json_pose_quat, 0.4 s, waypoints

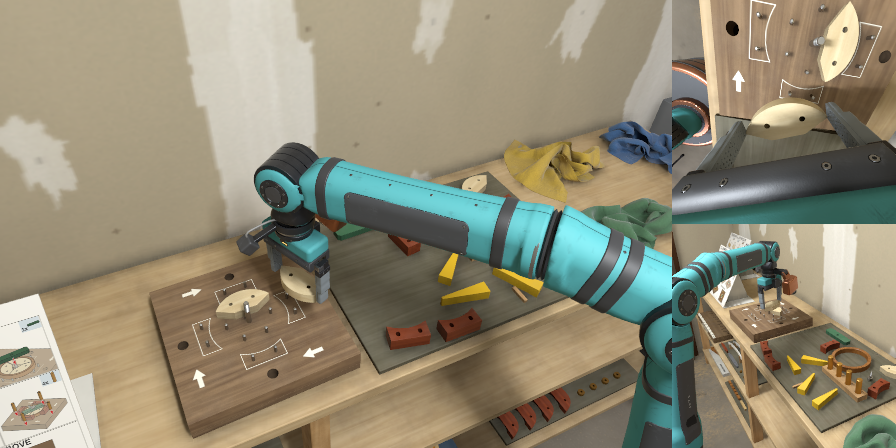R 436 535 1006, 0 -1 -100, 75 66 0, 103. Camera -212 537 1710, 74 -8 -67, -11 -99 -1
{"arm": {"position": [0.436, 0.535, 1.006], "rotation": [0.003, 0.412, 0.911, -0.001], "gripper": 0.103}}

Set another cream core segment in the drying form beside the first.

{"arm": {"position": [0.408, 0.648, 0.996], "rotation": [0.001, 0.355, 0.935, -0.001], "gripper": 0.093}}
